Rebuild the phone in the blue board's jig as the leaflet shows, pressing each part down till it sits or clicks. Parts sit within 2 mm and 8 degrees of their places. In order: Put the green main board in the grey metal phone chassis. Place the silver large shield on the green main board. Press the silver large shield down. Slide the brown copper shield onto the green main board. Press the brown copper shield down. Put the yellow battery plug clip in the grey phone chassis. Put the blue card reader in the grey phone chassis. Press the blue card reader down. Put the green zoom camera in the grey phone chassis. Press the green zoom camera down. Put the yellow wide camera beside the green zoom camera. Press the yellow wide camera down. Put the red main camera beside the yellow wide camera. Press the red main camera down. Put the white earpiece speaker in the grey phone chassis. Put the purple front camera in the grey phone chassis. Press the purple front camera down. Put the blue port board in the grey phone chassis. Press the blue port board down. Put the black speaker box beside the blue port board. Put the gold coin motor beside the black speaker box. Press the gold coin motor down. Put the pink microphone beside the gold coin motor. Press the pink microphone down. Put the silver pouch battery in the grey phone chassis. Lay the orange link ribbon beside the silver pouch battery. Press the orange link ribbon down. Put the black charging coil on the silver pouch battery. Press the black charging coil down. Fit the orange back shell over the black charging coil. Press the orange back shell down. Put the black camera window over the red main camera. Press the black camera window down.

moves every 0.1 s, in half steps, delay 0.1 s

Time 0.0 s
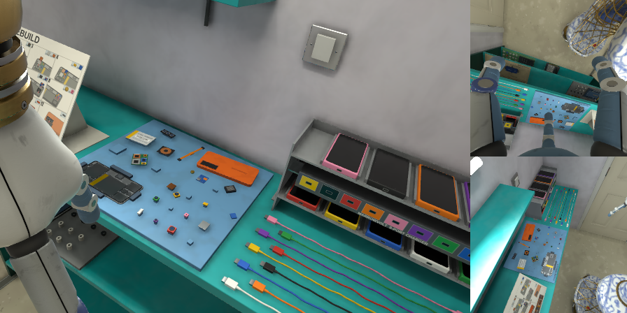C535 R474560282500600500423500564142t500418647i571541647m429541647e392500282

hold
B502498501
B508494504
B516488508
B525482513
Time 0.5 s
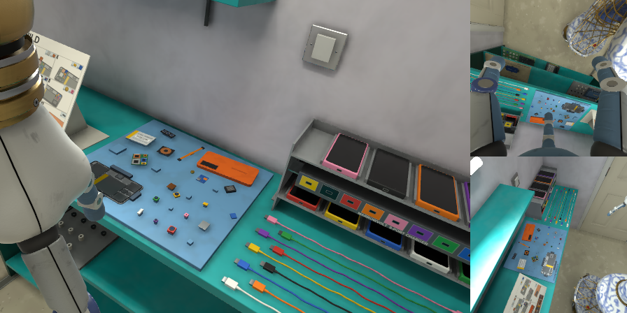C535 R478560284500600500422500563142t500418647i571541647m429541647e396500283

B532476516
B538472519
B542469522
B546467524
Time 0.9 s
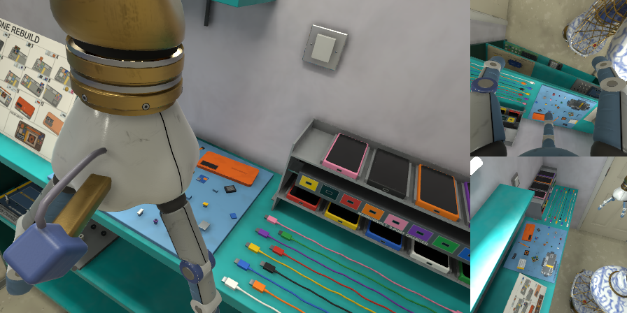C535 R496560296500600500419500558142t500418647i571541647m429541647e414500290

B548465524
B548465524
B546466523
B543469522
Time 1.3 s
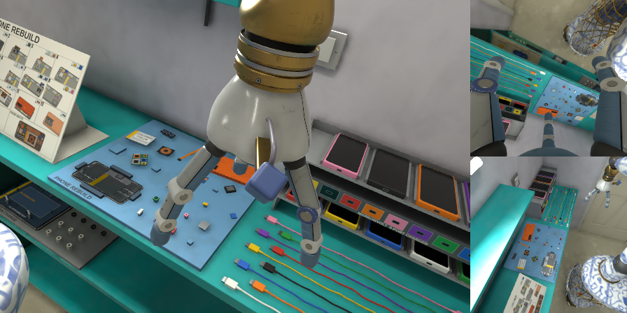C535 R519560312500600500415500552142t500418647i571541647m429541647e438500301

B538473519
B532477516
B524482513
B516487509
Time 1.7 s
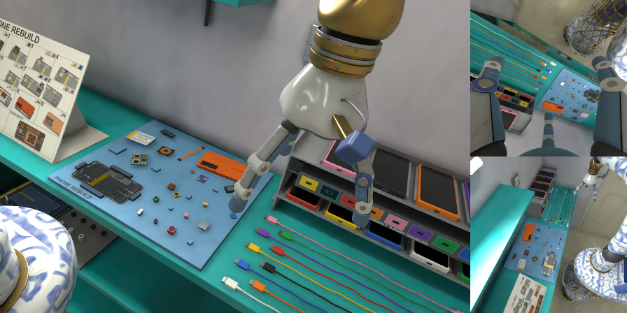C535 R533560325500600500412500548142t500418647i571541647m429541647e453500309

B508493504
hold
hold
hold
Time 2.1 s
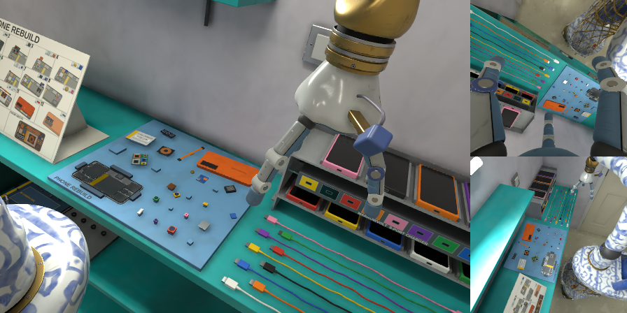C535 R535560326500600500412500548142t500418647i571541647m429541647e455500310

hold
hold
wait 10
R494504509500502500500t500504500i497498500m503498500
R486510519500504500500t500509500i492495500m508495500
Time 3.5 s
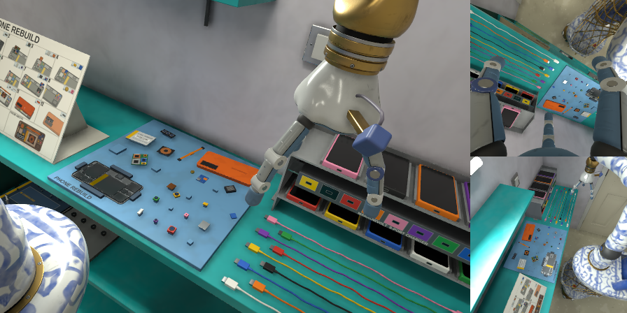C535 R535560326500600500412500548142t500418647i571541647m429541647e455500311

R473520535500510500500t500512500i490494500m510494500
R460532548500514500500t500510500i491495500m509495500
R455540559500516500500t500507500i491495500m509495500
R453542563500516500500t500506500i491495500m509495500
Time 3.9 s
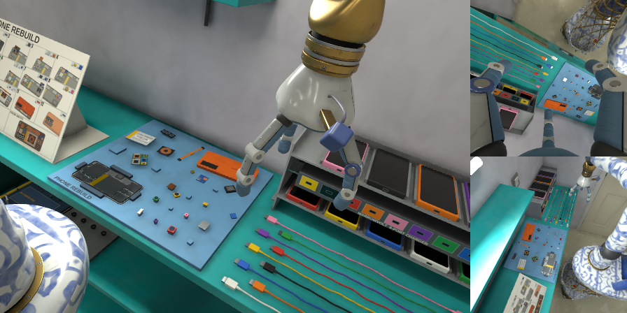C535 R529565335500600500416500554121t500431647i560534647m440534647e449498314

R452542561500516500500t500505500i491495500m509495500
R452542561500516500500t500506500i491495500m509495500
R453544563501516502500t500507500i491495500m509495500
R453544563501516502500t500508500i490495500m509495500
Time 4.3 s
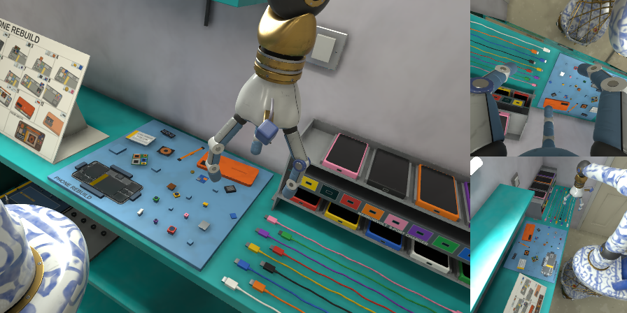C535 R519574348500600500423501564100t500438647i549528647m451528647e445497318

R452544561500516500500t500508499i490494499m510494499
R452544561500516500500t500508499i490494495m510494495
R454544560500516500500t500508500i490494491m510494492
R455544562502516499500t500508500i490494488m510494488
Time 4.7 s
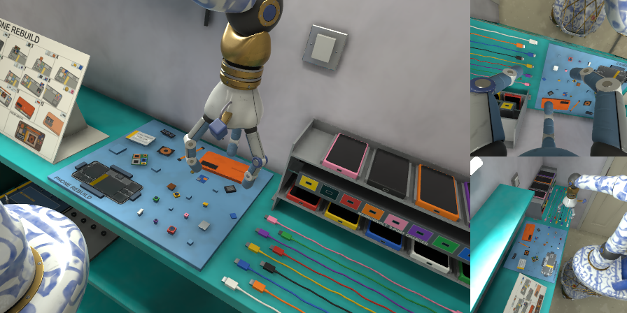C535 R509584361500600499431500573075t500448646i537521644m463521644e443496321

R453544563503516501500t500511495i496498494m504498494
R452544561501516502500t500512491i497498495m503498495
R452546561500516500500t500512489
R453546563502516499500t500512496i490494495m510494495
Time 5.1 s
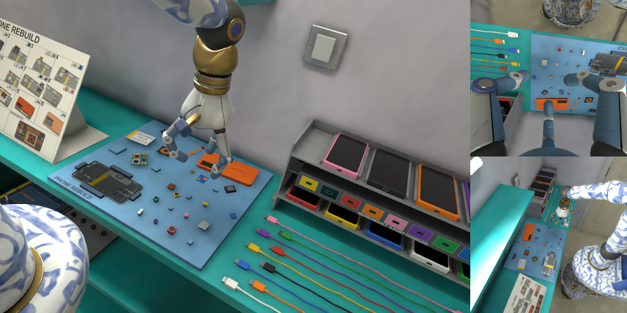C535 R499594374500600499441500580054t500462640i529517635m470517635e447497323

R453546563503516501500t500499501i500500499m501500499
R455544562501516502500t500499499m499501500e539514519
R452546561500516500500t500498497e539516526
R452546561502518499500
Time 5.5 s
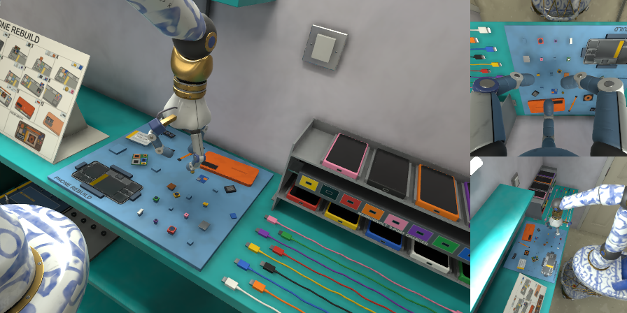C535 R489603388500600499450500587048t500466637i527516633m473516634e454500328

R452546561503518501500t500501498
R453546563501516502500
R453546563500516500500
R453546563502516499500
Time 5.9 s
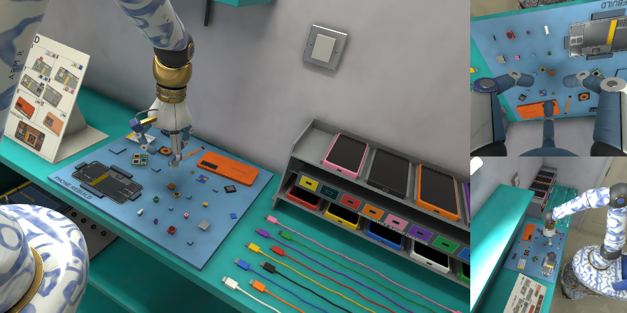C535 R479614401500600499461501592049t500467634i528516633m472516634e461505339

R453546563503516501500
R452548561503516501500
R453548563502516499500
R454546560502516499500
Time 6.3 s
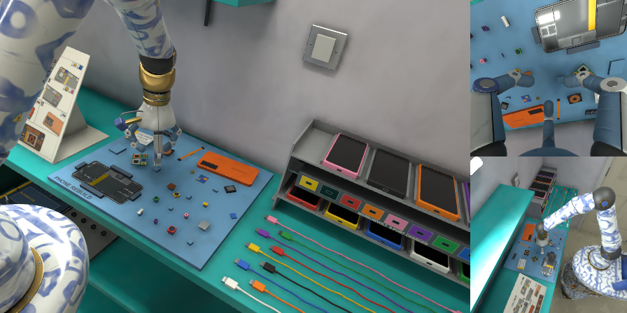C535 R469624414500600500473500596049t500467634i529516633m472516634e463511352

R454548560500516500500
R457546558501516502500
R467536544503512501500
R481522525502506499500
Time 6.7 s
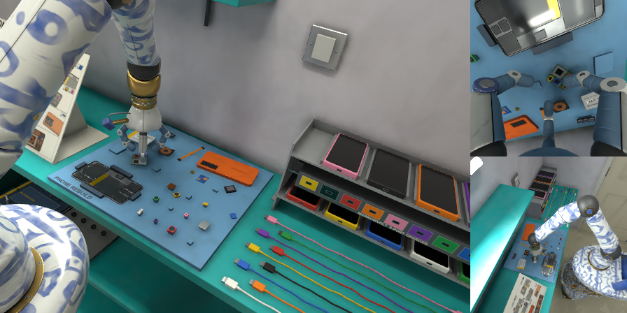C535 R460634426499600499484501599049t500467634i529516633m472516634e462519365

R491510511
hold
hold
hold
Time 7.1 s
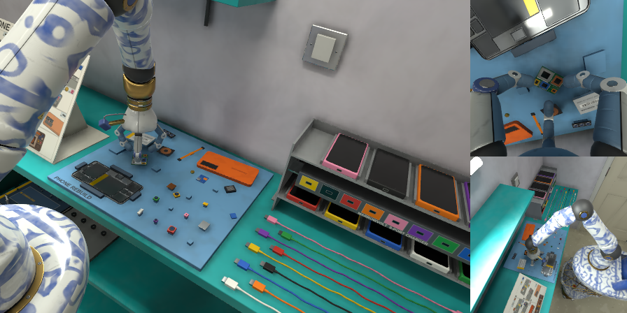C535 R458636429500600500486500599049t500467634i529516633m472516634e461520367

hold
R500514500
R500526500
R498526501
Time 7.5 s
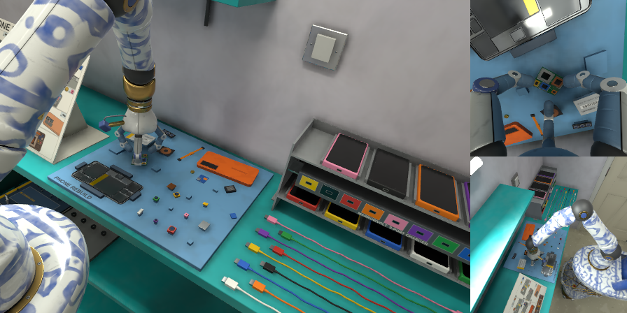C535 R458639429500600500485500599049t500467634i529516633m472516634e462521368

R500518500
R500510500
hold
R499500498
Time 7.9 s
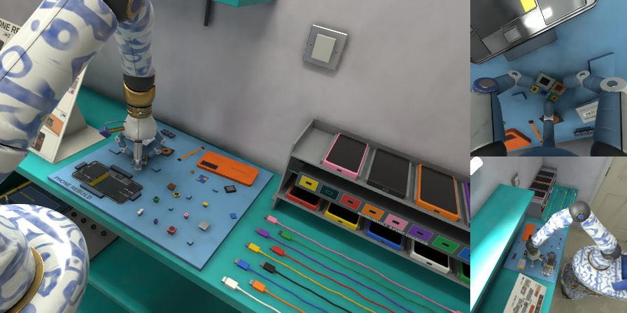C535 R458641429500600500486500599049t500467634i529516633m472516634e462523369

hold
Rt500502498i497498499m502499498
Rt500505498i495497499m504498498
Rm504498499
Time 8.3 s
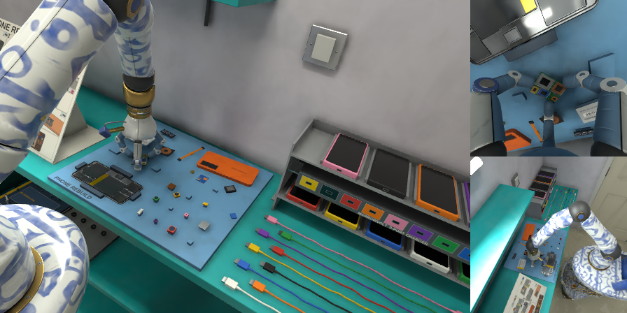C535 R458641429500600500486500599046t500469633i527515633m473516633e462523369

Rt500503500i499500500m504498500
Rt500498501i498499499m502499499
Rt500501500i495498497m505497497
R500500500
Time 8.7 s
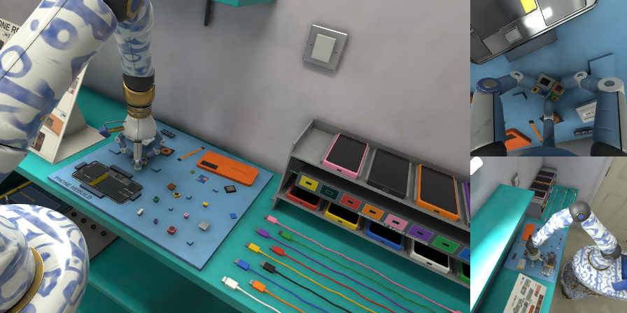C535 R458641429500600500486500599043t500470633i526514632m474515633e462522369

R500490500t500501499i495498498
R499480498501502502500m505499498
R489480491501510502500
R475486481500520500500i495499499
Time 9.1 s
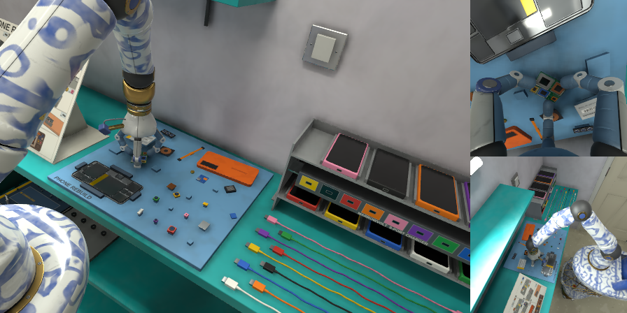C535 R457638428499600500488500599043t500470633i526514632m474514632e461520367

R449492464500538500500e467472486
R427494448500556500500e451464485
R415498441498566501500
R416502443498564501500
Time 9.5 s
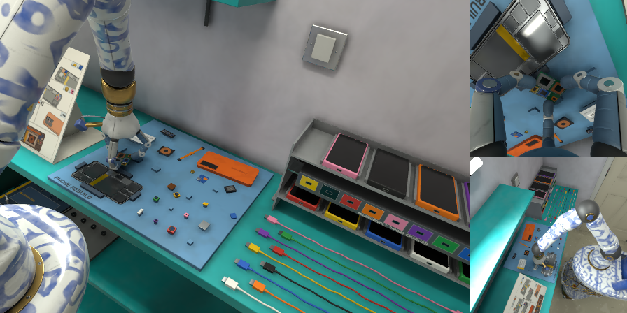C535 R444637419500600501524499597043t500470633i526514633m474514632e451513364

R437506456498548501500
R461506471498530501500
R484504487498514501500
R495502496
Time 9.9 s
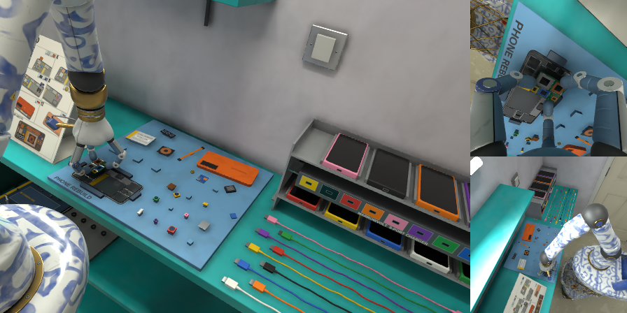C535 R434638412500600500548500588043t500470633i526514633m474514632e444510363

hold
R500500500500500500500
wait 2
R501508502
R501514502
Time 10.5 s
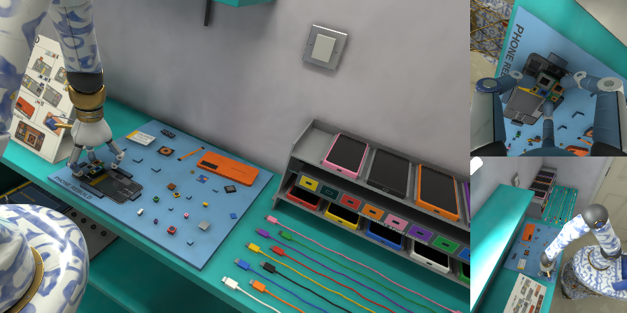C535 R434638412500600500548500588043t500470633i526514633m474514632e444511364

R501514502
R500510500
hold
hold
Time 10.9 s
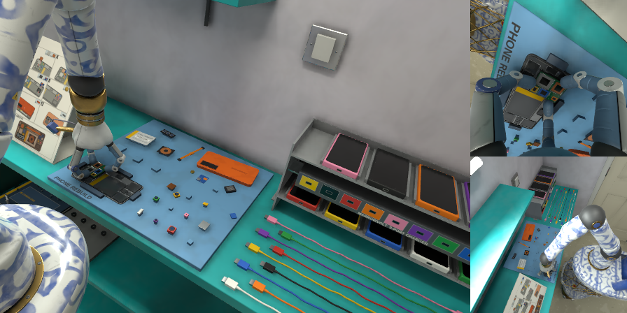C535 R434641412500600500548500588043t500470633i526514633m474514632e444512366

hold
Ri497500499m502500499
Rt500501500i499500500m501500500
R500500500t500499500i501500500m499501500
Rt500498500i502501500m498501500
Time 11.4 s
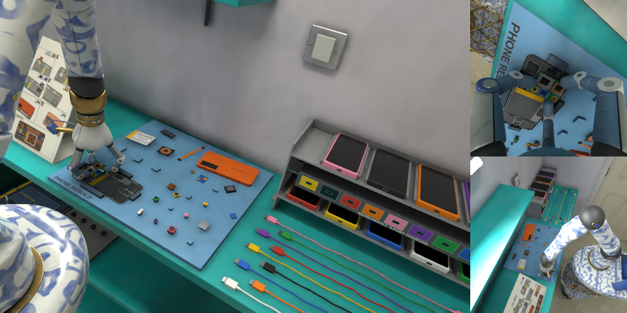C535 R434641412500600500548500588043t500470633i526514633m474514632e444512366

Rt500496500i503502500m497501501
Rt500497501m498501502
R500496500m499500501
R500490500
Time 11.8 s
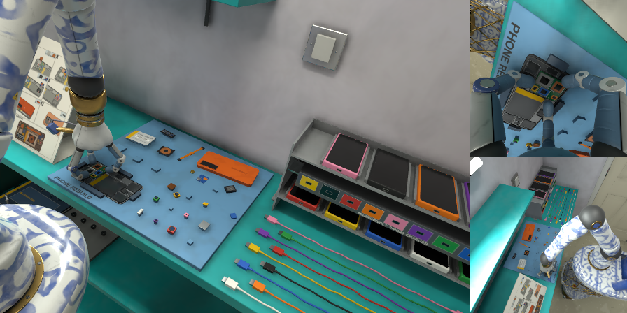C535 R434641412500600500548500588048t500467633i528515633m472515633e444512365

R500490500i501500501
Ri500500501m500501500
R500498500t500501500i500501501
hold
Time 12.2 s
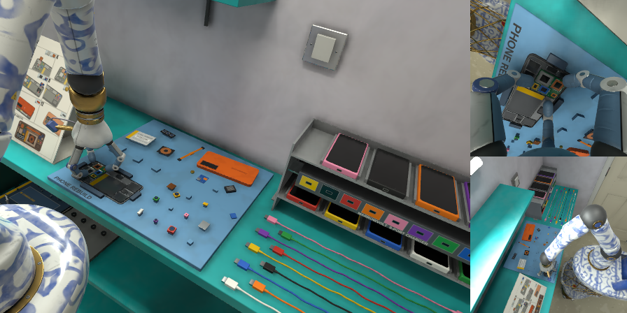C535 R434640412500600500548500588049t500467634i529516634m472516633e444511365

hold
R500502500t500506499i495497499m505498499
Rt500511499i490494499m510495499
Rt500511499m510495499
Rt500508500i495497500m505497500
R500502500t500504500i495497500m504497500
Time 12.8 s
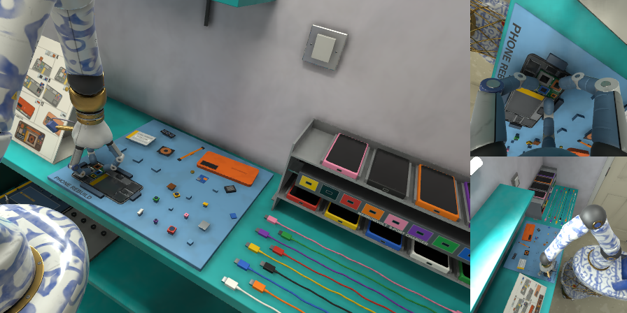C535 R434640412500600500548500588030t500478633i520511633m480512633e444511365

Rt500502499i496498498m503498498
Rt500509494i486492490m513492491
Rt500499499i498499499m501499499
R500502500t500506497i491495495m509495495
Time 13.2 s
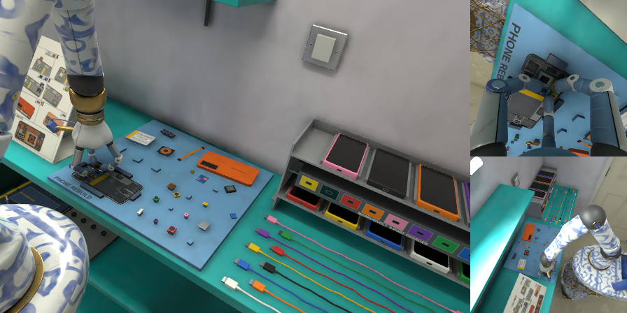C535 R434640412500600500548500588013t500484630i512507628m487507628e444512365

R500506500t500496503i506503505m495503505
R500508500
R502506499
R502504499
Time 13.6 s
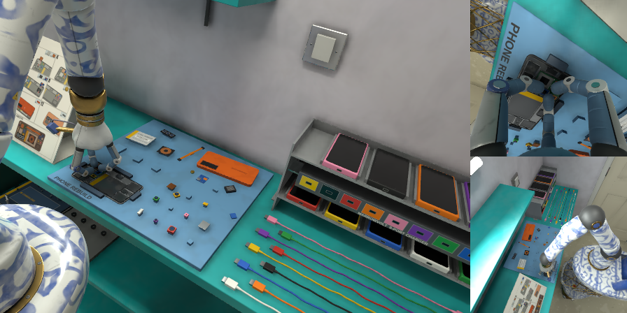C535 R434642412500600500548500588018t500482632i515508632m486508631e444512366

R500502500t500499501i502502501
R500494500
R500486500t500499502m497502502
Rt500499501m499501501
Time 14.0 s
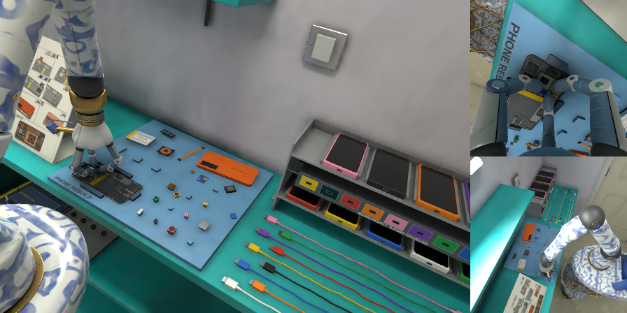C535 R434640412500600500548500588022t500481633i517510632m484509633e444512365

hold
R500498500t500500499
hold
hold
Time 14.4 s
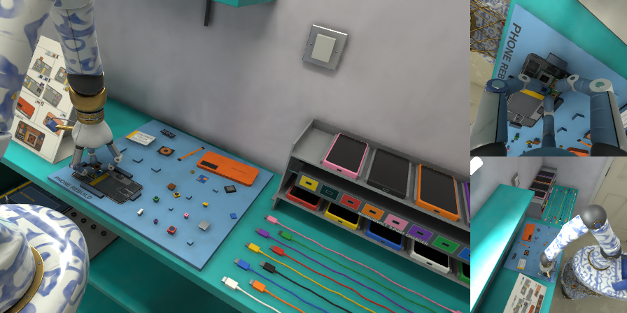C535 R434640412500600500548500588023t500481632i517510632m483510633e444511365

hold
R514496493502504499500t500494500i505503500m495503499
R532492483502508499500t500492500i507504500m493504499
R561490469500512500500i506503500
R588492458498518501500
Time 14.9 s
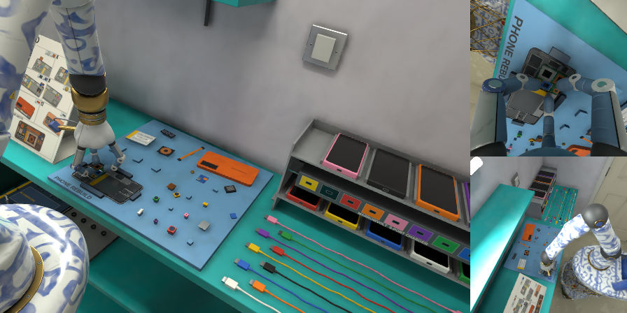C535 R438639410500600501551499586034t500475632i521513632m479512632e446509361

R604492450500522500500
R606492446499522498500
R609494446499522498500
R609496446500522500500
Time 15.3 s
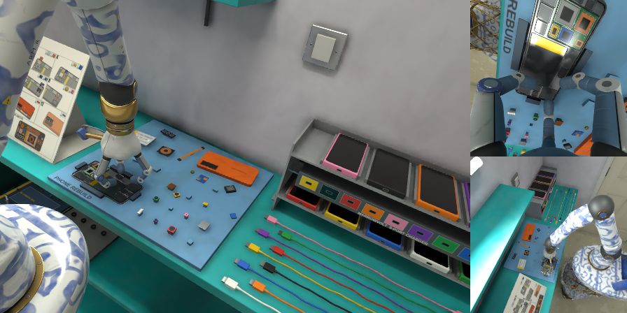C535 R460637399500600500563500577038t500473632i523513633m476514632e454507352

R609496446500522500500
R606496446499522498500e540504463
R605498449499522498500
R607500448499522498500
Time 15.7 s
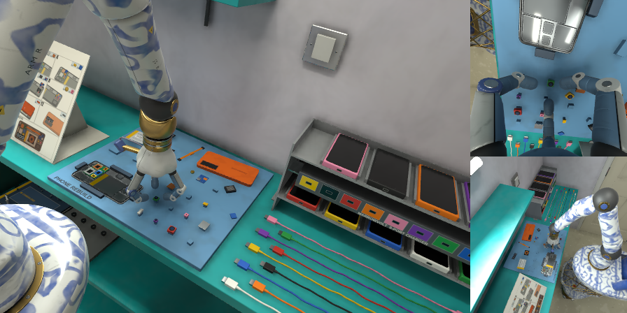C535 R482636388500600501575500566038t500473632i523513633m476514632e462507344

R605502449499522498500
R597504451499520498500
R572504464500516500500
R545506477500510500500
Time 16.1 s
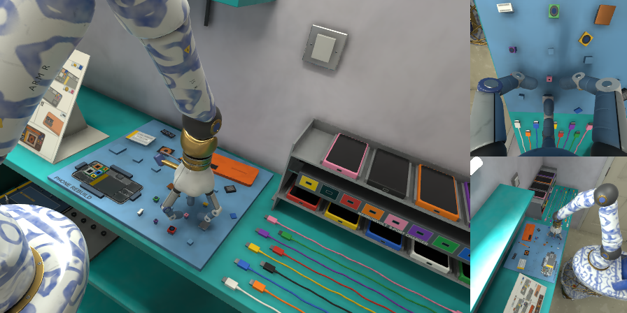C535 R503637377500600500584500554038t500473632i523513633m476514632e471510339

R521504488
hold
hold
hold
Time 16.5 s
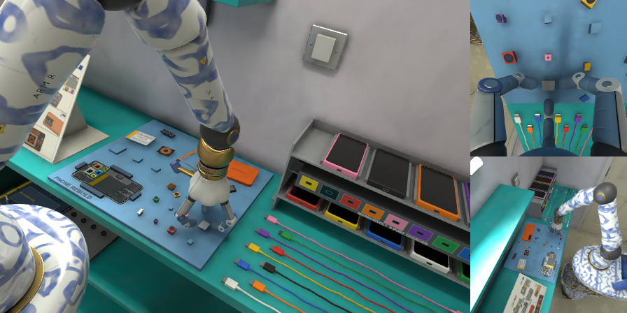C535 R508638375500600500586500552038t500473632i523513633m476514632e472511339

hold
R500506500t500504500i497499500m502499500
R500514500t500506500i496498500m504498500
R500516500i496498500
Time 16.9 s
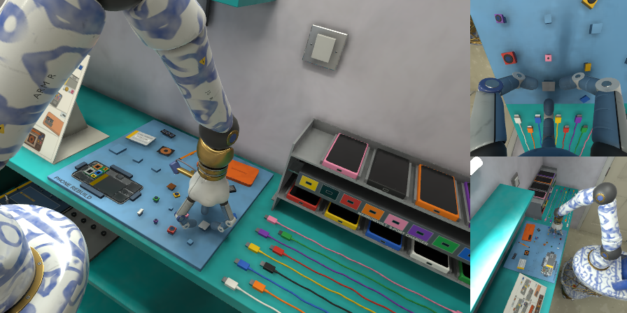C535 R507639375500600500586500552034t500476632i522513633m478513632e473512339

R501510502t500503500i496497500m504498500
R500504500t500502500i496497500m504497500
Rt500502500i496497500
Rt500503500i495498500m504497500
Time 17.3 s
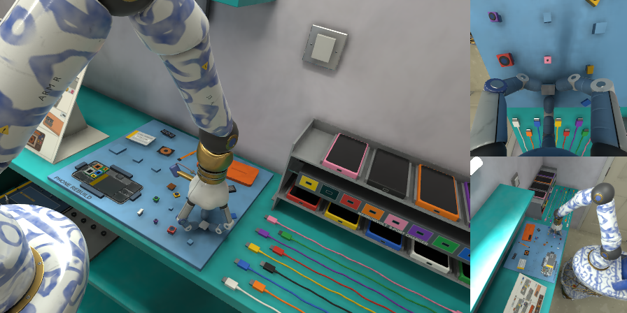C535 R508641375500600500586500552024t500479632i517509633m482510632e473512340

R500500500t500503500i495498500m504498500
Rt500504500i495498500m504498500
Rt500499500i499499500m501500500
R500492500t500501498i498498497m503498497
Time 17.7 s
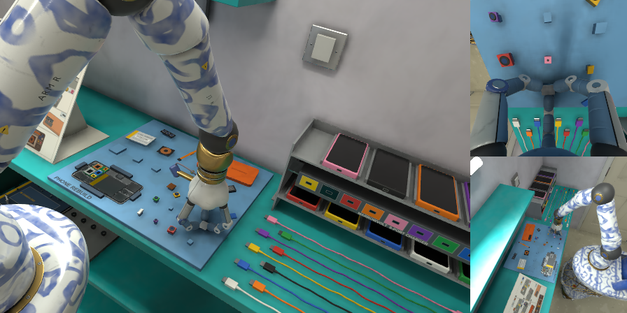C535 R508640375500600500586500552020t500481633i514509634m484510633e473512340

R498486501m503498497
R487486506t500503499i496498498m503497498
R473490513
R445492525
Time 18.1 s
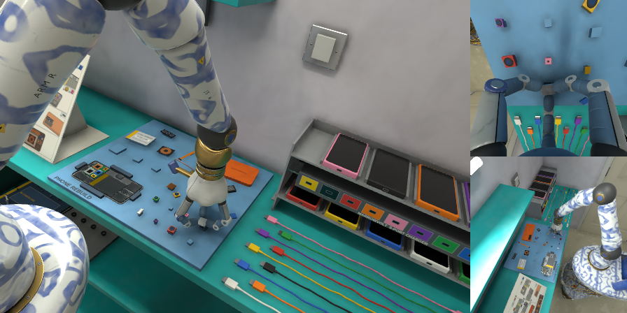C535 R505638377500600500586500552020t500480633i514508633m484509633e471510340

R420494535
R406494544
R403496546
R402496544500500500500
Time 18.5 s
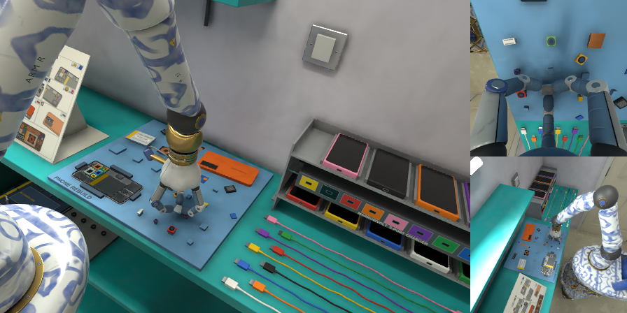C535 R487637385500600500586500552020t500480633i514508633m484509633e461507345

R402498544
R402498544e463496525
R402500544
R402500544
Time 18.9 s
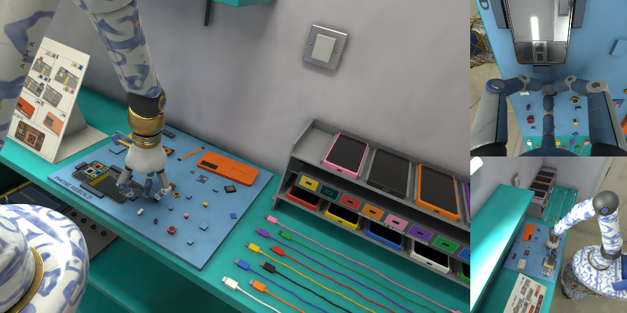C535 R466637395501600500586499552020t500480633i514508633m484509633e452506351

R400502545
R400502545
R402504544i497497498
R405504545
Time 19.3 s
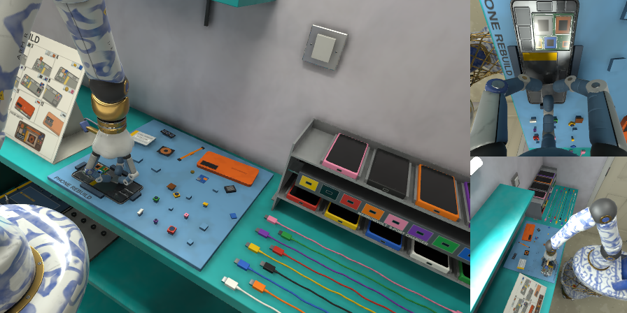C535 R445637404501600500586499552020t500480633i514508633m484509633e443507358

R410506541
R434506530
R459506518
R481504508
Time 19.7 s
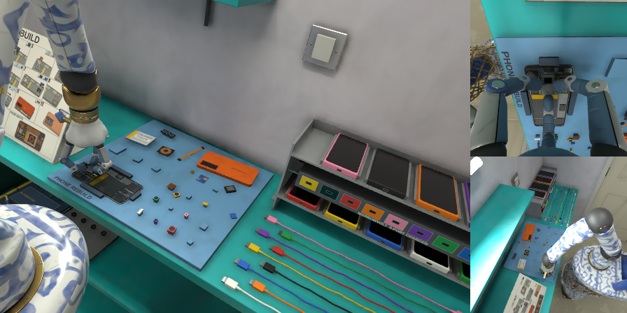C535 R431638411501600500586499552020t500480633i514508633m484509633e437509363

hold
hold
hold
hold
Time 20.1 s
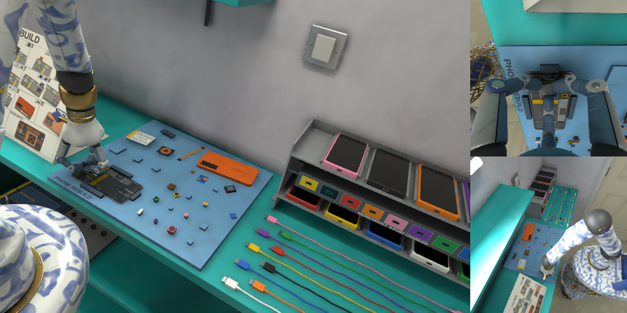C535 R430639411500600500586500552020t500480633i514508633m484509633e436510364

R503504501500508500500
R504510502500516500500
R502510503500514500500
R501506502
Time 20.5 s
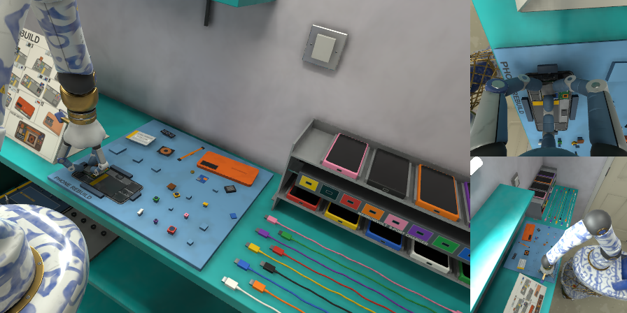C535 R430640412500600500589500545020t500480633i514508633m484509633e436510365

hold
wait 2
Rt500502499i499499499m501499499
Rt500500499i499500500m501500500
Rt500499500i501501500m499501500
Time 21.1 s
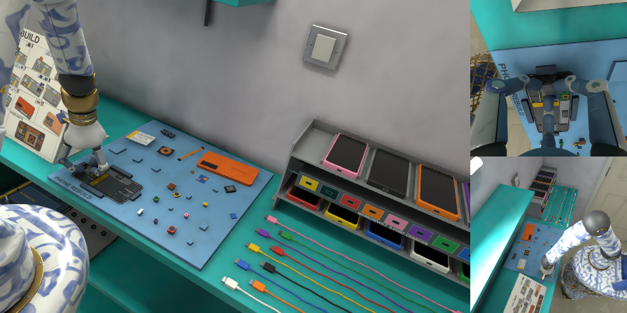C535 R430641412500600500590500545020t500480633i514508633m484509633e436511365

Rt500498500i502501500m498501500
Rt500497500i503501500m497501500
Rt500497500i506503500m496502500
hold
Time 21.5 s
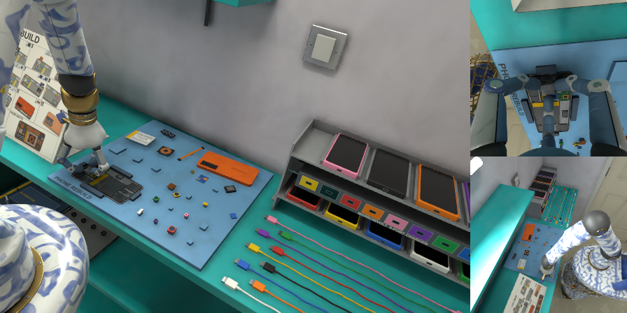C535 R430641412500600500590500545026t500477633i517509633m482510633e436511365

Rm499501500
Rt500500499
hold
R500496500i500500499
R500490500
